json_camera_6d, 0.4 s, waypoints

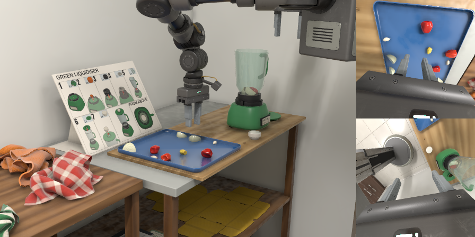R 369 -283 1537, -1 96 27, -64 -21 74, 82. L 49 12 1539, -1 97 26, -69 19 -70, 33. Camera 534, 1 -96 -26
{"right": {"position": [0.369, -0.283, 1.537], "rotation": [-0.764, 0.165, -0.624, -0.645, -0.209, 0.735], "gripper": 0.082}, "left": {"position": [0.049, 0.012, 1.539], "rotation": [0.722, 0.185, -0.667, -0.692, 0.185, -0.697], "gripper": 0.033}}

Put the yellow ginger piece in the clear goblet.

{"right": {"position": [0.369, -0.284, 1.538], "rotation": [-0.765, 0.164, -0.622, -0.643, -0.209, 0.736], "gripper": 0.082}, "left": {"position": [0.017, 0.072, 1.512], "rotation": [0.737, 0.190, -0.648, -0.675, 0.189, -0.713], "gripper": 0.033}}
